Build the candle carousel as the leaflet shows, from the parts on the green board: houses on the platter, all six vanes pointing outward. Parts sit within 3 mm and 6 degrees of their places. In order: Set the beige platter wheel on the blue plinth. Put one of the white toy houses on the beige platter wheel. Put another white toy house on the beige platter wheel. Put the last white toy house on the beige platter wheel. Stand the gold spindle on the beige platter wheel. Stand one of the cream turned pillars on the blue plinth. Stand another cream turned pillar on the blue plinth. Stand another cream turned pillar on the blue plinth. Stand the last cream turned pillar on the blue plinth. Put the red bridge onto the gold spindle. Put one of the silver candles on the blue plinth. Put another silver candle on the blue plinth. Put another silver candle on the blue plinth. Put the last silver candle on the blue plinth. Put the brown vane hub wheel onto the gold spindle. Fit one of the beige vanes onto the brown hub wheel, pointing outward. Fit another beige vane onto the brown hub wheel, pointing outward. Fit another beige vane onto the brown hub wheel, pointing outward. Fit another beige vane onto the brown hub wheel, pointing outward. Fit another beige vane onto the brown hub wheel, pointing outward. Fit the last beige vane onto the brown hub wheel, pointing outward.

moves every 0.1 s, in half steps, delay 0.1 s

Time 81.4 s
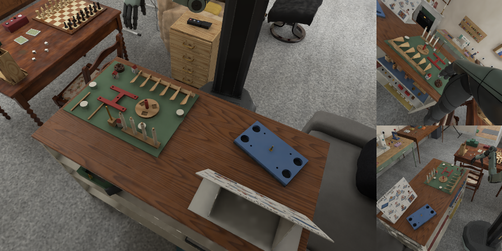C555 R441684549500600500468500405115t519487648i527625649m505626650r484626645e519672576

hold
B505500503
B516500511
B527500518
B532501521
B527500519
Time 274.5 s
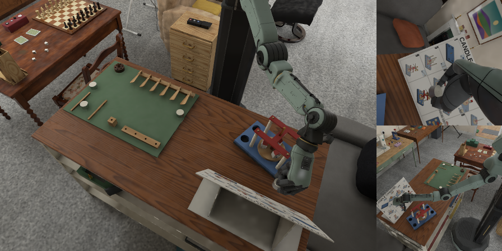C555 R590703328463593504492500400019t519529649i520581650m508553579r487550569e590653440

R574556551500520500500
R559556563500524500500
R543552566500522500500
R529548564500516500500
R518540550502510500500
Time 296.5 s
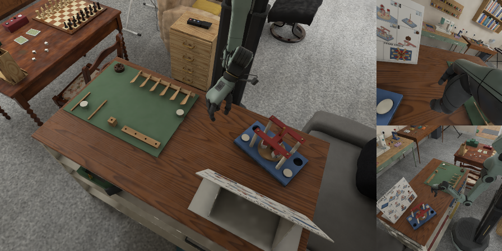C555 R539712412512598482414501450030t519522649i520590650m508552590r487549580e566713505

R408500547502504502500
R408506545502504502500
R410510543500504502500
R412518541500504502500
R414526539500504502500
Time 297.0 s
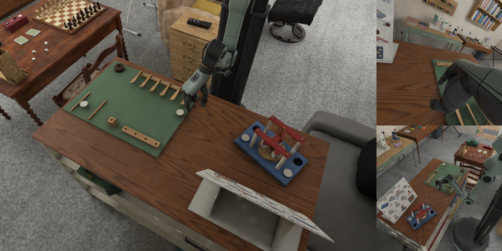C555 R514713424511598481412501452030t519522649i520590650m508552590r487549580e560714512

R424536533500504502500
R438542525500504502500
R460542518
R482536508
R496524502500502502500
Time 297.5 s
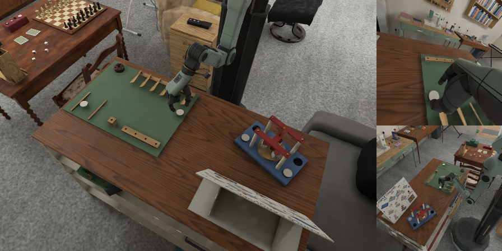C555 R497723431510598481411501455030t519522649i520590650m508552590r487549580e558715518

R500510500
hold
hold
R502518500
R502534500
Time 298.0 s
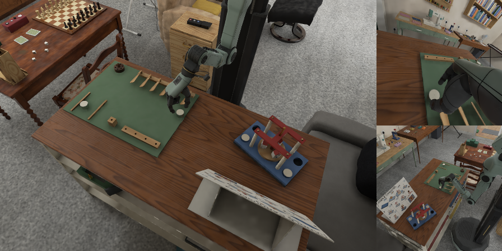C555 R497725431509598481411500455030t519522649i520590650m508552590r487549580e559715519

R502534500
R500524500
R500514500
hold
hold
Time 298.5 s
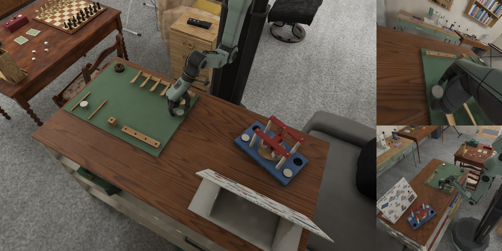C555 R497732431509598481411500455030t519522649i520590650m508552590r487549580e561716522

Rt501503500i500499500
Rt500506500i500496500
hold
Rt500505500i500496500
Rt500504500i500496500
Rt500504500i500496500
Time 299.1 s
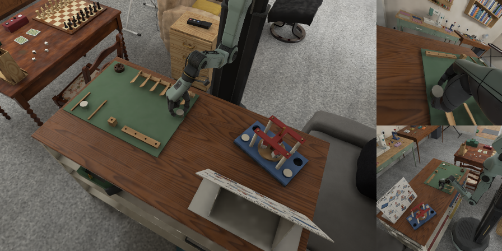C555 R497732431509598481411500455022t519528649i520586650m508552590r487549580e562716522

Rt500504500i500496500
Rt500500499i500499500
Rt500504499i500496499m500500498r500500498
Rt501506499i501494499m500499496r500500496
hold
Rm500500496r500500496
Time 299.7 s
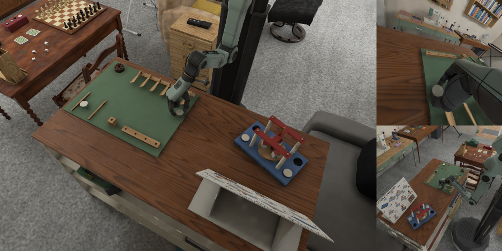C555 R497732431509598481411500455019t519530648i520584650m508552589r487549579e562716522

Rt500506499i500494499m500500496r500500497
Rm500500496r500500497
Rm500500496r500501497
R500498500
R502486500i501494499m500501497r500501497
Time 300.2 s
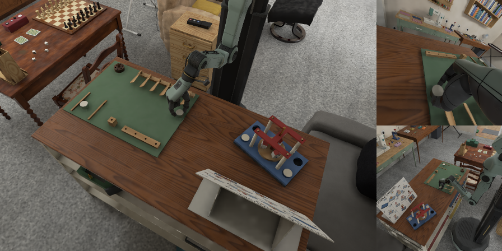C555 R497732431509598481411500455018t519531649i520584650m508552582r487549572e562716522

R506472498
R526462492500498500500
R550458488m500501499r500501499
R570456485502496500500
R584456481502492500500
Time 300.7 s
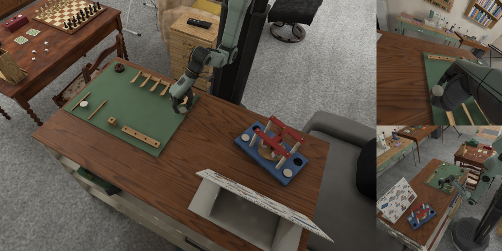C555 R503725430509598481411500455018t519531649i520584650m508553579r487550569e561715520

R592466479500490500500
R596480477500490498500
R598494475500490498500
R598502475500488498500
R598506475502488498500
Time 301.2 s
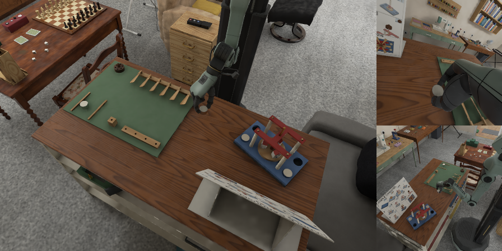C555 R528717424510598482415499448019t519531649i520584650m508553578r487551569e565715519

R598508473502488498500
R598508471500490498500
R596508471500490498500
R596508471500490498500
R598508471500490498500
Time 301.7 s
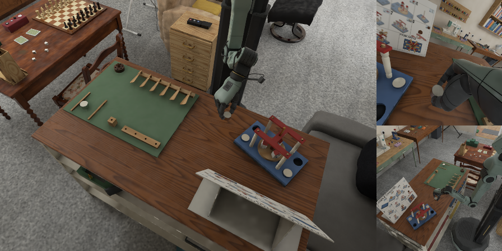C555 R555719417511598484420499440019t519531649i520584650m508553578r487551569e569715517

R594508473500492498500
R588508475500492498500
R578508477
R566510481500496498500
R548512484
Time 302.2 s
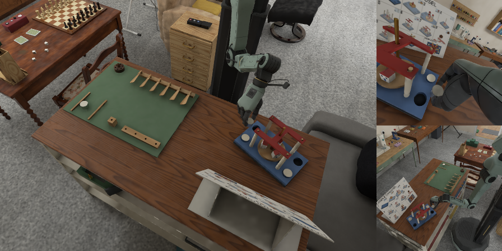C555 R580722410513598485424500435019t519531649i520584650m508553578r487551569e574714511

R532516490
R516518496
R504516500
R498510500
hold
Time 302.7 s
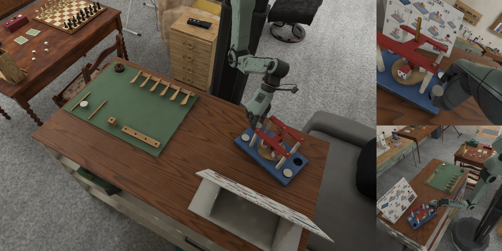C555 R588726408513598485425500434019t519531649i520584650m508553578r487551569e576714510

hold
hold
R500500502498500500500
R502502502
R502504502498500502500
R502506502
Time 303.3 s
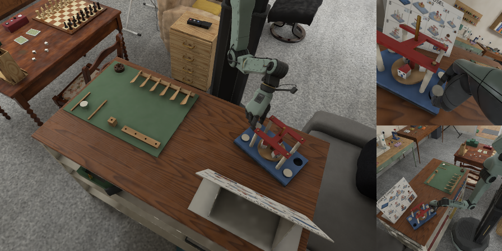C555 R588726408514598484425500434019t519531649i520584650m508553578r487551569e576714511

hold
R500502500
R500502500
R500506500t502506499
R500510500
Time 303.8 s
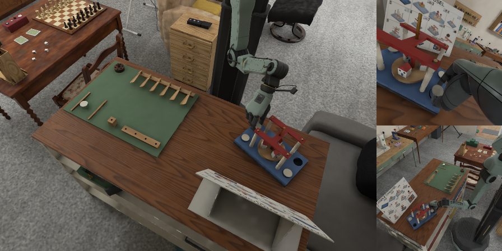C555 R588728408513598484425499434019t519531649i520584650m508553578r487551569e575714512

R500512500
R500508500498500500500
hold
hold
R500502500
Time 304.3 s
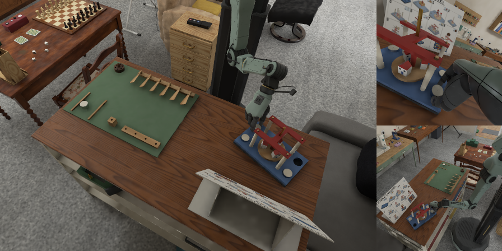C555 R588730408513598483425498434019t520531649i520584650m508553578r487551569e575714514

hold
Rt500503499i500497499
Rt500499500i500499500
Ri500501500
Rt500499500
Rt500498500i500501500
Rt500498500i500501500
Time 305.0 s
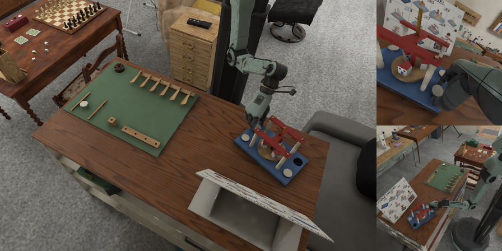C555 R588730408513598483425498434020t520530649i520585650m508553578r487551569e575714514

Rt500495500i500503500
hold
Rt500495501i500501500
Rt500496501
Ri500499500
hold
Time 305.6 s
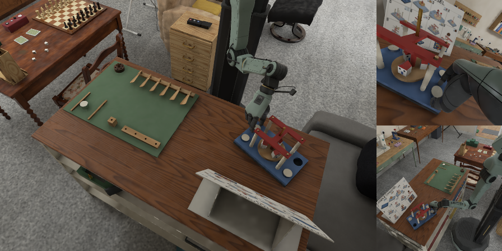C555 R588730408513598483425498434026t521526649i520587650m508553578r487551569e575714514

hold
R500486500
R494470502t499497500i500501500
R470470506t499497500i500503500m500499505r500499504
R440476511502500500500m500500507r500499506
R414482517504498502500m500499508r500499507
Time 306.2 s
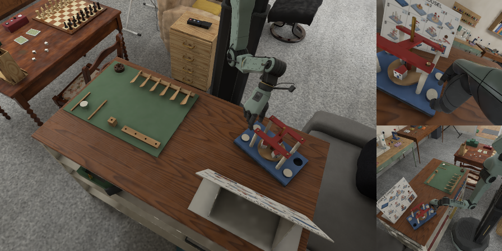C555 R585725409513598483425498434029t520523649i520588650m508553579r487551570e575714513

R402484519504496504500i500501500m500500506r500499506
R396486521504496504500m500500504r500499504
R394486521506496506500r500499503
R394488519506494508500
R394488519508494508500m500500501
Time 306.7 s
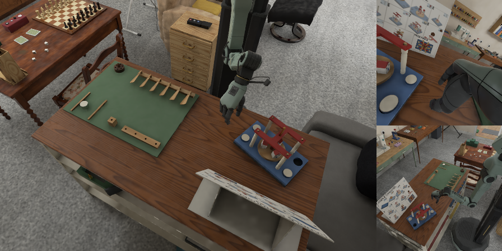C555 R559721414511599488428499431031t520521649i520591650m508553589r487549579e569715516

R394488519508494510500
R394488519508492510500
R394490519510492510500
R394492519510492512500
R394492517510492512500
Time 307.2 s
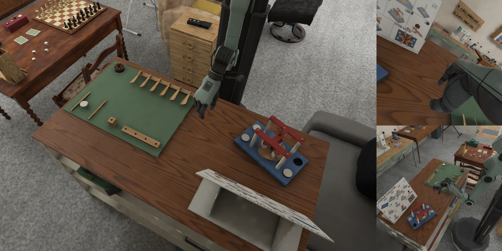C555 R526718420503600497434500425031t520521649i520591650m508553589r487548580e563714512

R394490519510490514500
R396492519510490514500
R396492517510490514500
R394494517510490514500
R394496517510488516500
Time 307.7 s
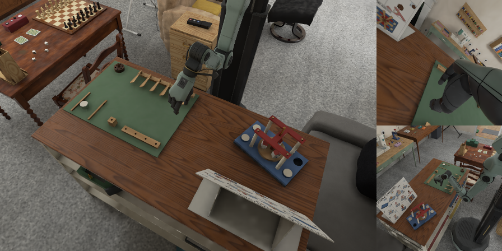C555 R496715425491599506442500419031t520521649i520591650m508553589r487548580e553712506

R394498517510488516500
R396500515510490516500
R396502515508490516500
R396504515508490516500
R396506513508490516500
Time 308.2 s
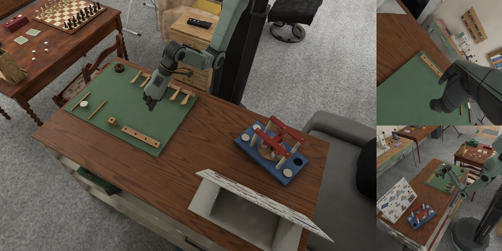C555 R469715429478597513450500413031t520521649i520591650m508553589r487548580e541708502

R394508513506490516500
R394510515506490514500
R396510515506490514500
R394510515504490514500
R394510513504492514500
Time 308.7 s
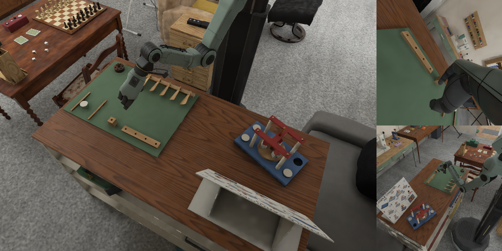C555 R436718434463592517460501408031t520521649i520591650m508553589r487548580e528702500

R394510515502494512500
R396510515502492510500
R396508517502492510500
R396508515502494510500
R400510515500496510500
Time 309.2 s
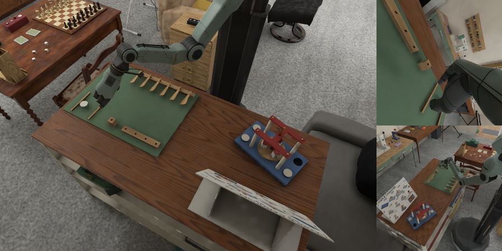C555 R406720438454587517466501406031t520521649i520591650m508553589r487548580e512693499

R404510515500496508500
R416510513
R426510509500498504500
R442512507
R464512504
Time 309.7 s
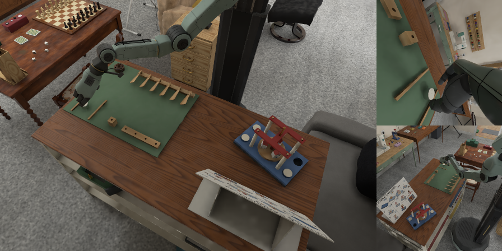C555 R382723442450585517468501405031t520521649i520591650m508553589r487548580e495677498

R482512500
hold
hold
hold
hold
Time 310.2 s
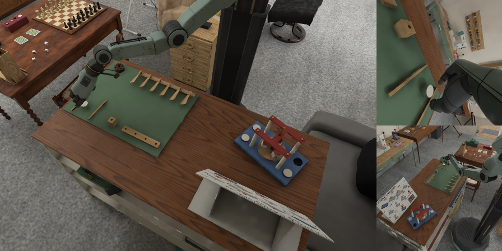C555 R378725443450585517468500405031t520521649i520591650m508553589r487548580e491671498

hold
R500510500
R498520500
R498528500
R498530500
R500524500
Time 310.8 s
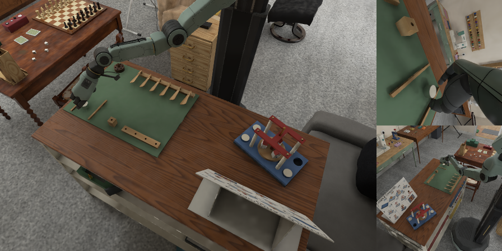C555 R377729443450585517468500405031t520521649i520591650m508553589r487548580e490670498

R500514500
hold
hold
R502500500t500503500i500498500
Rt500506500i500495500
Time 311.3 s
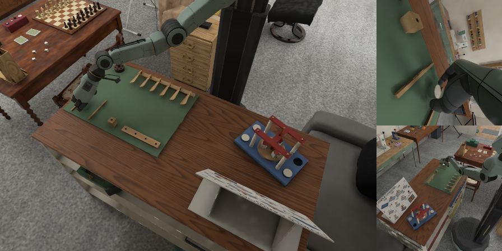C555 R377733443450585517468500405031t520521649i520591650m508553589r487548580e490669497

Rt500506500
Rt500506500i500495500
Rt500505500i500495500
Rt499505499i500495500
Rt499506499i500495500
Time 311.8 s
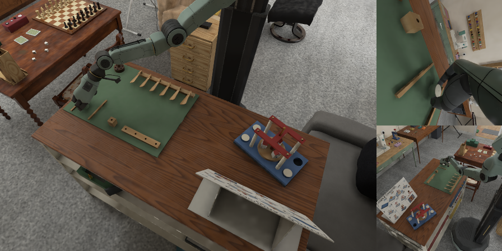C555 R377733443450585517468500405021t520529649i520584650m508553589r487548580e490669497

Rt500504499i500496499
Rt501506498i501493498m500500496r500500497
Rr500500496
Rt501508499i501493499m500500496
Rm500500496r500500497
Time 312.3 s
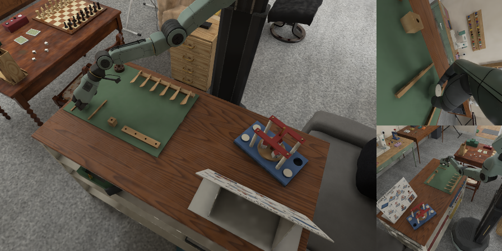C555 R377733443450585517468500405018t519530648i520582650m508553586r487548577e490669497

Rm500500496r500500497
hold
Rm500500496r500501497
R500498500
R502486498
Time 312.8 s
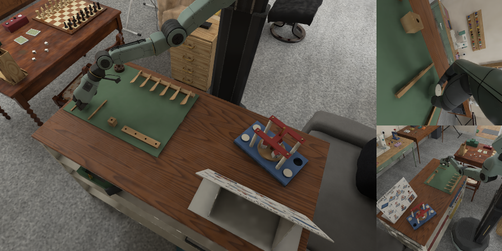C555 R377733443450585517468500405018t520531649i520583650m508553581r487549573e490669497

R510472494t501507499m500501498r500501498
R528466482
R548466470
R566466463
R578464455
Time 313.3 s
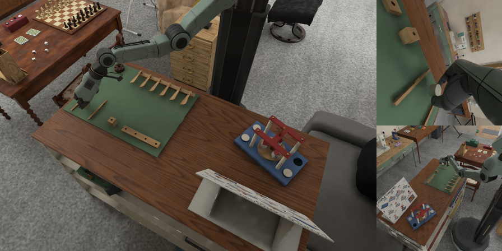C555 R383726439450585517469500405018t520531649i520583650m508554578r487550570e495676497

R591462449
R603458443
R613456437500498500500
R619454435
R623456433502498498500
